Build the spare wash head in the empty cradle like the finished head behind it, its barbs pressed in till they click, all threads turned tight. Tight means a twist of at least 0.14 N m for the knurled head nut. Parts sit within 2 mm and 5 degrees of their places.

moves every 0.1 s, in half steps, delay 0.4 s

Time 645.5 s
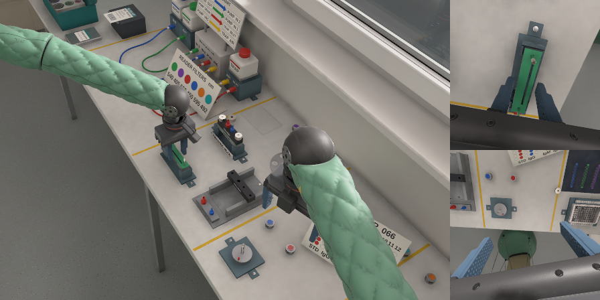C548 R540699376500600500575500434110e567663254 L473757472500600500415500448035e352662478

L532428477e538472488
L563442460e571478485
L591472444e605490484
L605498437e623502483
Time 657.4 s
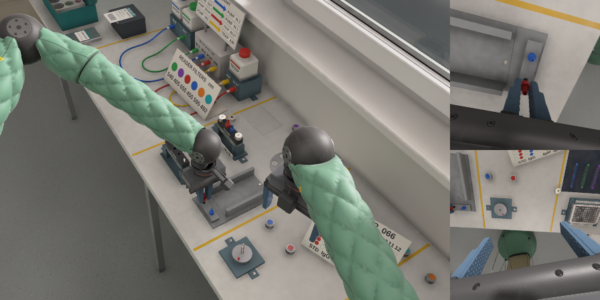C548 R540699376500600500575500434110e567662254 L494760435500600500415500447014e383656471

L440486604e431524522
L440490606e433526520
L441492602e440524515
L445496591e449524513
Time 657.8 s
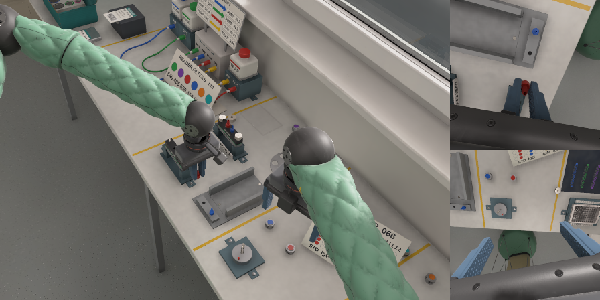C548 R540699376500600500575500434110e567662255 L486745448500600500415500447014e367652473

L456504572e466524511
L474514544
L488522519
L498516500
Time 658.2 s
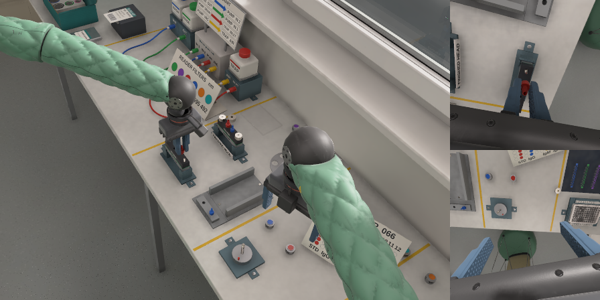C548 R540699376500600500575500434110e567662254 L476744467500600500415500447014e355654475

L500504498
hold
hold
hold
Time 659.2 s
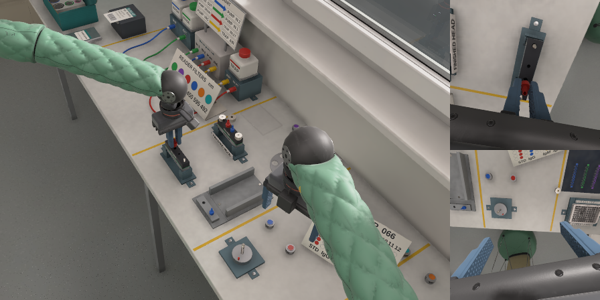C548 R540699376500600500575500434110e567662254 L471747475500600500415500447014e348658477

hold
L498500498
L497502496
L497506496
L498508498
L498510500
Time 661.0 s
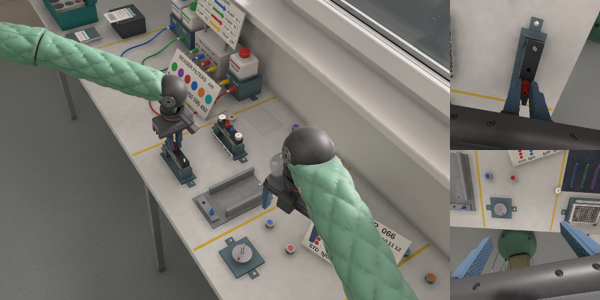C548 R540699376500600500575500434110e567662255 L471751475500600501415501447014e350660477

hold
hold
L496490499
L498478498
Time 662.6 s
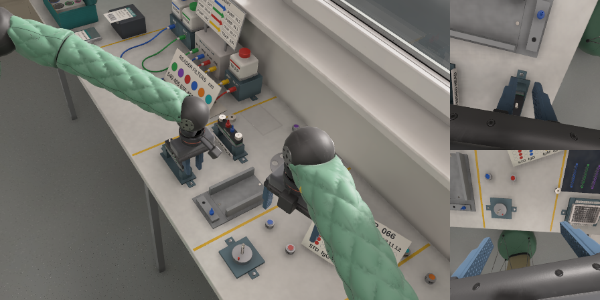C548 R540699376500600500575500434110e567662254 L489748444500600501415500447026e375651471

L507526482e533522499
L497516496e517520503
Le511514502
hold
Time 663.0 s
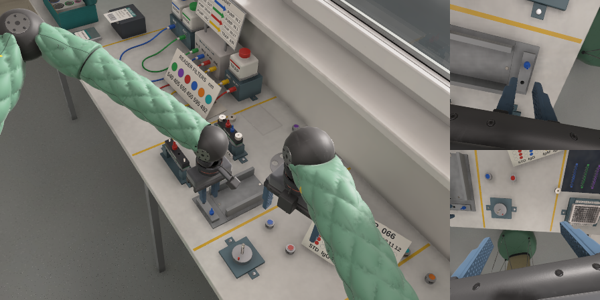C548 R540699376500600500575500434110e567662255 L499753427500600501415500447026e389652467

hold
L500514500
L500532502
L500538502498502500500
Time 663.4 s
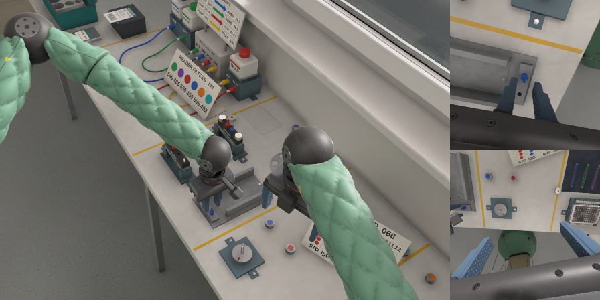C548 R540699376500600500575500434110e567662255 L499757426500600501415500447026e390653467

L498532500
L498516498
hold
L498496498
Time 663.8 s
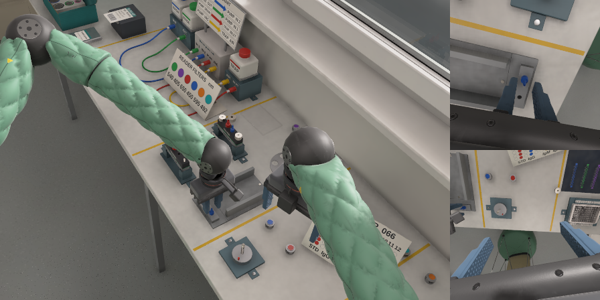C548 R540699376500600500575500434110e567662254 L500760426500600500415500447026e391655468

L498498500500500500474
hold
hold
hold
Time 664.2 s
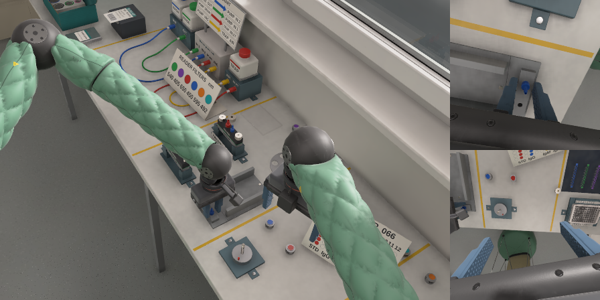C548 R540699376500600500575500434110e567662254 L500764426500600500415500448026e392658469

hold
hold
L496480501e504494497
L496458501
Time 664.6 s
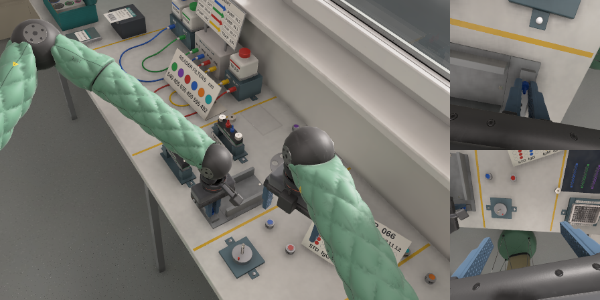C548 R540699376500600500575500434110e567662255 L500764426499600500415499448011e392658469

L495420505502500498500
L489402515
L469416549e446478507
L448450586e429498521
L438476607e418516529
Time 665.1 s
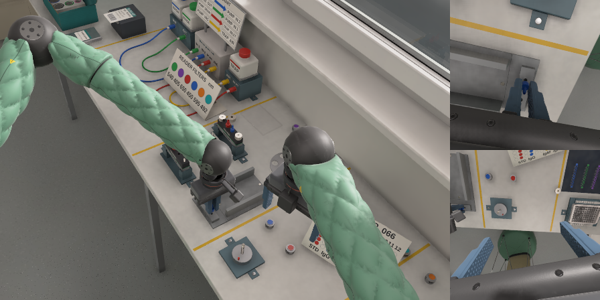C548 R540699376500600500575500434110e567662255 L500759426500600500415500448011e391655468

L436486613e420522529
L435492611e425524524
L437490609e429524521
L444496593e442524516
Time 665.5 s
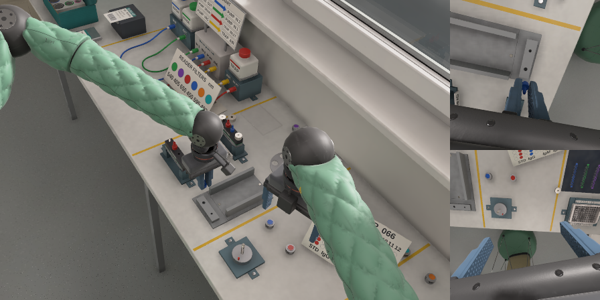C548 R540699376500600500575500434110e567662255 L493745438501600500415500448011e378650469

L453504579
L469516549
L484522524500498500500
L497516505
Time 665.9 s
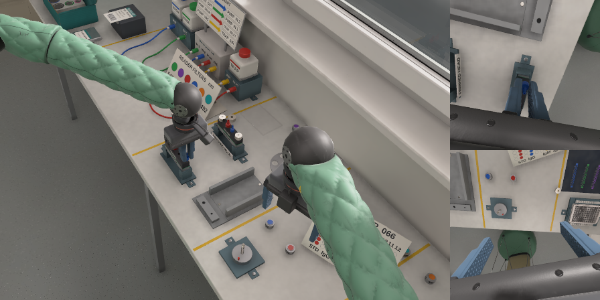C548 R540699376500600500575500434110e567662254 L479743463501600500415500448011e356654475

hold
hold
hold
hold
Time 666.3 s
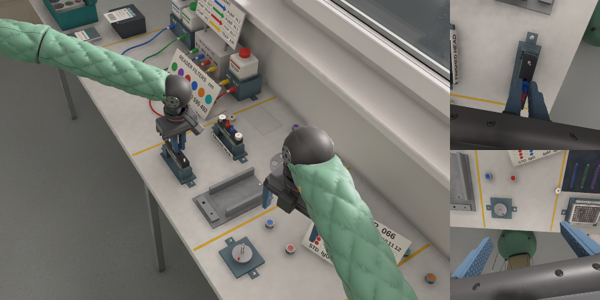C548 R540699376500600500575500434110e567662254 L474747469500600500415500447011e352657476

hold
L498500498
L497502496
L495504497
L496508499
L498510500
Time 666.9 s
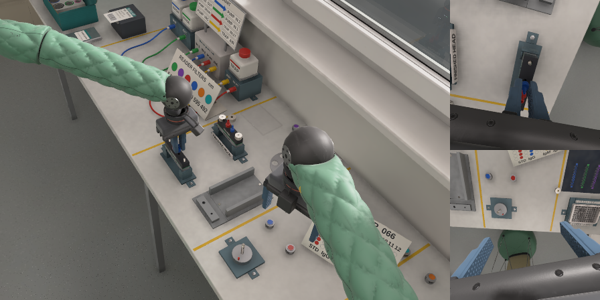C548 R540699376500600500575500434110e567662254 L475747469500600500415500447011e352657476

L498510500
L498512498
L498510498
L498512498500500502500
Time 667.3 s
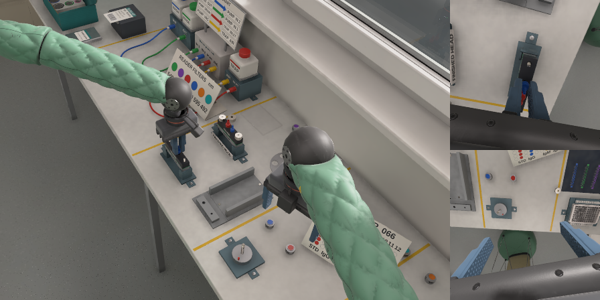C548 R540699376500600500575500434110e567662254 L474749469500600500415500447011e352658477

L498516498
L498520498e519510502
L498526498
L496526499
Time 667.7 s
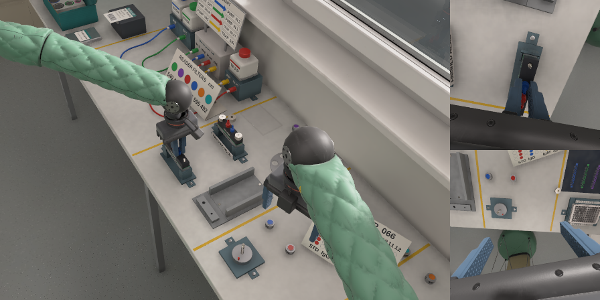C548 R540699376500600500575500434110e567662254 L475751469500600500415501447011e353659477

hold
hold
hold
hold
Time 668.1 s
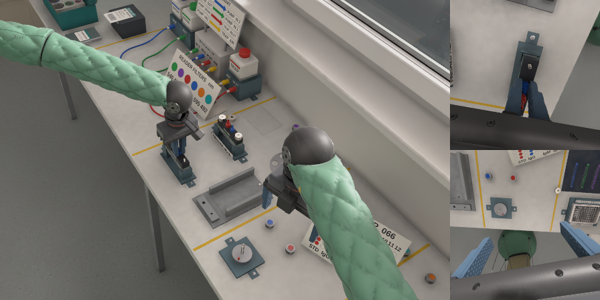C548 R540699376500600500575500434110e567662255 L475751469500600501415500447011e354658477

L498510498
L498500498500500500512
L498498498
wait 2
L496490499
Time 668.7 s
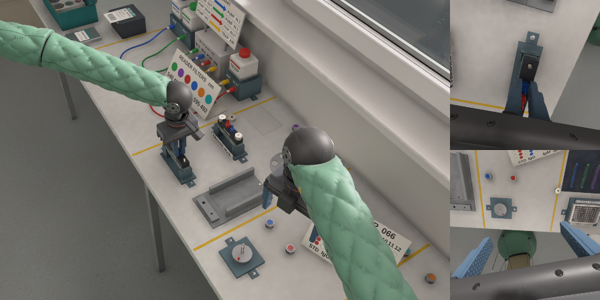C548 R540699376500600500575500434110e567663255 L475751469500600500415500447011e354659477

L496478499
L496462503500500498510
L497436517500504498500e497484495
L493422536500508500500e494482493
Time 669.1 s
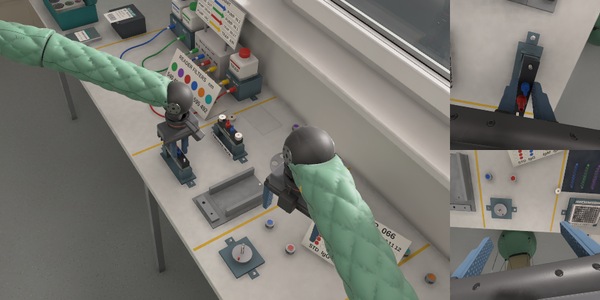C548 R540699376500600500575500434110e567662254 L475751469499600500415500447023e354659477

L490440569500516500500e494502501
L485474603500522500500e494524509
L482498622498526500500e499536515
L483500626500526500500e505536513
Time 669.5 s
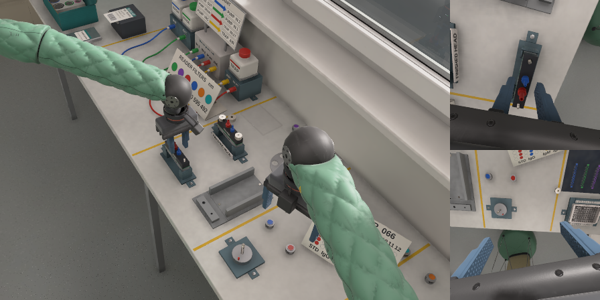C548 R540699376500600500575500434110e567662254 L474744470500600500415500448033e351656476

L484500620500526500500e513534512
L482498622502526500500e521534512
L484502620502526500500e525534511
L485514613502526500500e533536512
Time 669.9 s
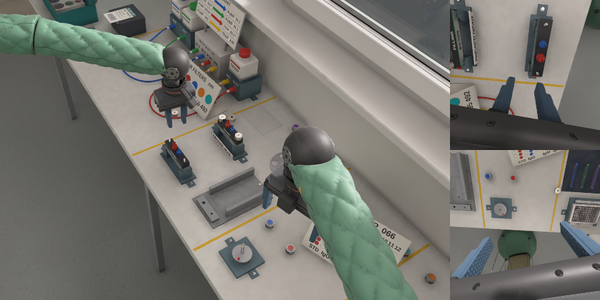C548 R540699376500600500575500434110e567662254 L472737489500600500408500461033e347658476

L487546597502522500500
L490578571502516500500
L496592538e533554513
L497586515502504500500e529546510
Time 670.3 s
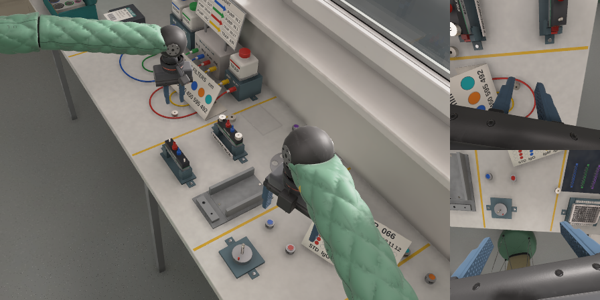C548 R540699376500600500575500434110e567662254 L469737514500600500402500478033e347663478

L500560500e526534507
L497538496
L500512498
L498502498
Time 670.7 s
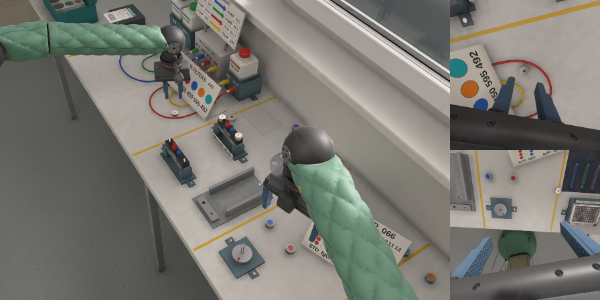C548 R540699377500600500575500434110e567662254 L466751530500600500401500490033e351672481

hold
hold
L500516500
L500534500
